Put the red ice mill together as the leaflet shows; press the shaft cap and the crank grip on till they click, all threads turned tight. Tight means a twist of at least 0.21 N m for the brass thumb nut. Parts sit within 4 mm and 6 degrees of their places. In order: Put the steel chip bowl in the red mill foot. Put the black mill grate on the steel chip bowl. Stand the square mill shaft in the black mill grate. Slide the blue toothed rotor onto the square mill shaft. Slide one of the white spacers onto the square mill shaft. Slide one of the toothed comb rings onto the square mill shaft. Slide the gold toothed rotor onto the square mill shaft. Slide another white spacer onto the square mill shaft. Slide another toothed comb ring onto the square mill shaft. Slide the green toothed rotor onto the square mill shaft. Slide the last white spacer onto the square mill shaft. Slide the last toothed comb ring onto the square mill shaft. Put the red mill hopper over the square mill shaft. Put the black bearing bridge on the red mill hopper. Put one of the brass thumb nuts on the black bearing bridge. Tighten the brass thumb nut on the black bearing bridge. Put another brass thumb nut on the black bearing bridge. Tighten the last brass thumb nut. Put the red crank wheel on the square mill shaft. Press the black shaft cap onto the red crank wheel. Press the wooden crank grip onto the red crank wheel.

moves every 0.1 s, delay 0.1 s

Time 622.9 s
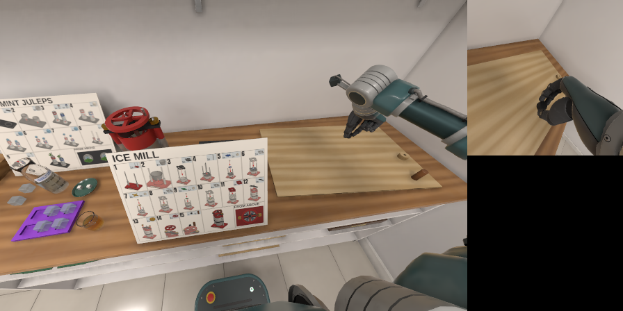C549 R596590359501600500588499548014t514533625i524562625m506562625r490543556l478542551e613548273 E491549

R443486509500481501500
R443486509500481500500
R442486508500481500500
R442486506500481501500e485489522
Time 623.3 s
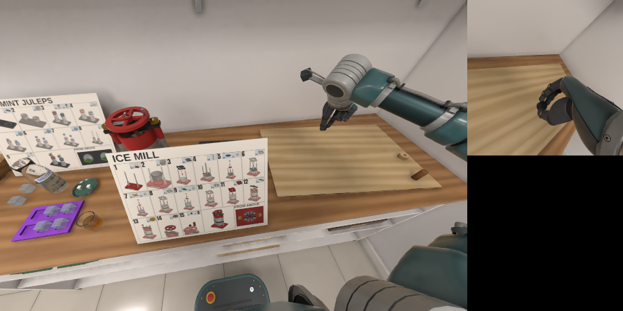C549 R572584363501600500571499570014t514533625i524562625m506562625r490543556l478542551e608545281 E491549

R442486505500481501500e484487521
R442485504500481501500
R441485503500481501500t502515495
R442486503500482501500
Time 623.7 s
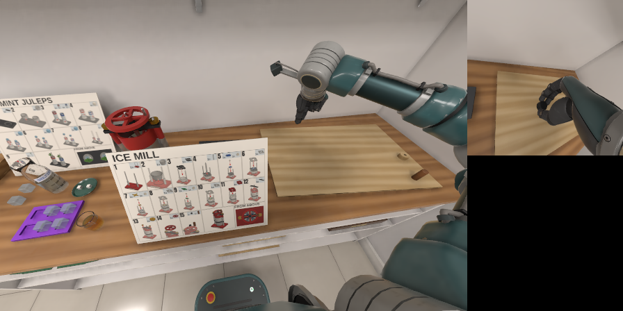C549 R549578366500600500550500587014t514533625i524562625m506562625r490543556l478542551e602539291 E491549

R442487501500482501500
R442486500500482500500e475487522
R442486499500482500500
R442486498500482501500
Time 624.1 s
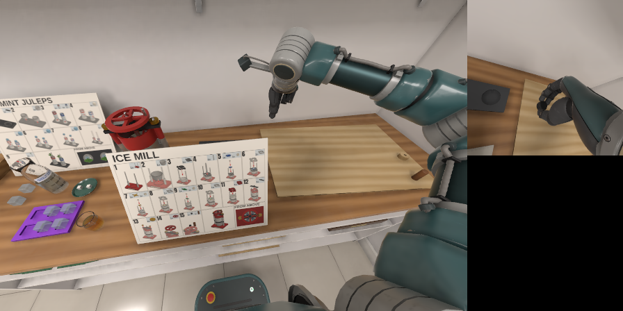C549 R525573366500600500526500596014t514533625i524562625m506562625r490543556l478542551e592536300 E491549

R442487497500482501500
R442486497500482501500e470490518
R442486496500482501500e468489517
R442486494500482501500
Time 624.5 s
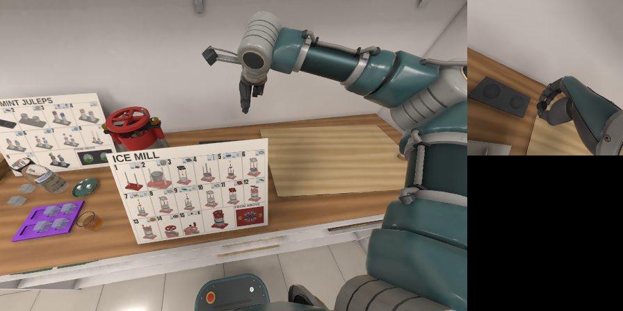C549 R502567366500600499501501600014t514533625i524562625m506562625r490543556l478542551e579531309 E491549

R442486493500482501500
R442486492500482501500
R442486491501481501500e463493512
R443486490501481500500e463493510
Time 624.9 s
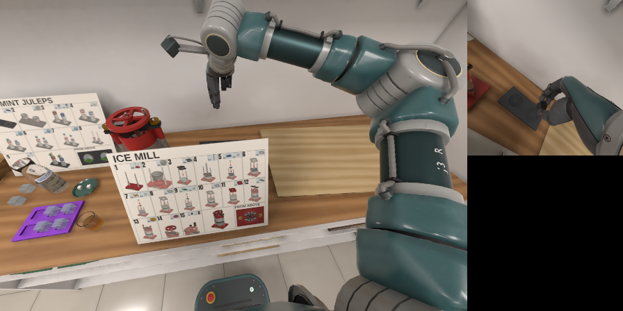C549 R478562363499600499475501597014t514533625i524562625m506562625r490543556l478542551e565528315 E491549

R443485489500482500500e461495509
R443486488500482501500e459497508
R443487487500481501500e459498506
R444486486500481501500e458498504
